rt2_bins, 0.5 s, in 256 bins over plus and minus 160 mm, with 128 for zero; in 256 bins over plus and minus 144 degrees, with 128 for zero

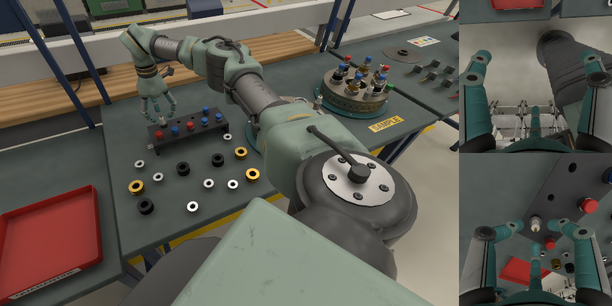R 625 -400 102, 0 0 -100, -91 41 0, 45, tips 0 -31 147, 27 16 147, -26 15 147. L 356 127 364, 0 0 -100, 0 -100 0, 142, tips 0 82 147, 71 -41 147, -71 -41 147. Base. Head -53 49. Camera 74 -63 583, 39 -53 -75, -80 -60 0

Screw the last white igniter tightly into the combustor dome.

0 128 128 105 128 128 128 202 128 135 128 122 125 128 134 125 128 128 128 128 128 128 128 0 128 128 128 128 128 128 128 128 128 128 128 128 128 128
